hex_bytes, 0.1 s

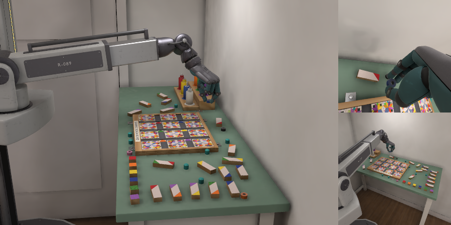R 153 449 1414, 0 100 -1, 88 0 -48, 13, tips 15 33 122, 23 61 122, 6 62 122, -8 29 64, -17 31 57. Base. Camera 557, 0 34 94, 100 0 0

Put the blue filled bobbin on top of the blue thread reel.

8DB7417DC7FC8067B2FFF800800800800800800800800800800800800800800800800800800
